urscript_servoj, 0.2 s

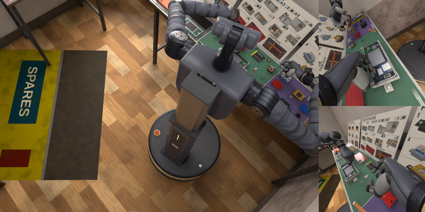R joints 9 65 -13 113 111 -54 10, 431 -210 923, -30 72 -63, 92 38 0, 10, tips 17 29 106, 18 65 108, 7 43 74, -10 40 66, -21 39 59. L joints 70 38 -83 98 103 -65 -43, 447 64 834, -14 5 -99, 13 99 3, 2, tips 18 -34 106, 19 -57 108, 7 -44 66, -10 -42 59, -21 -41 54. Torso joints 642. Base. Camera -596 -141 2164, 33 22 -92, 62 -79 4
servoj([0.1627, 1.1348, -0.2303, 1.9808, 1.9325, -0.9501, 0.1768]) # right
rq_move(228) # right
set_thumb([0.017, 0.029, 0.106]) # right
set_index([0.018, 0.065, 0.108]) # right
set_middle([0.007, 0.043, 0.074]) # right
set_ring([-0.010, 0.040, 0.066]) # right
set_little([-0.021, 0.039, 0.059]) # right
servoj([1.2153, 0.6607, -1.4404, 1.7020, 1.7993, -1.1328, -0.7470]) # left
rq_move(250) # left
set_thumb([0.018, -0.034, 0.106]) # left
set_index([0.019, -0.057, 0.108]) # left
set_middle([0.007, -0.044, 0.066]) # left
set_ring([-0.010, -0.042, 0.059]) # left
set_little([-0.021, -0.041, 0.054]) # left
set_torso([0.642])
set_base([0.000, 0.000, 0.0000])

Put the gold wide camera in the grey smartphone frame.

servoj([0.1638, 1.1345, -0.2312, 1.9805, 1.9321, -0.9505, 0.1771]) # right
rq_move(229) # right
set_index([0.017, 0.065, 0.108]) # right
set_middle([0.007, 0.044, 0.073]) # right
set_ring([-0.010, 0.040, 0.065]) # right
servoj([1.2144, 0.6584, -1.4420, 1.6978, 1.7959, -1.1342, -0.7538]) # left
rq_move(254) # left
set_thumb([0.018, -0.038, 0.104]) # left
set_index([0.019, -0.053, 0.106]) # left
set_ring([-0.010, -0.041, 0.060]) # left
set_base([0.000, 0.000, 0.0002])
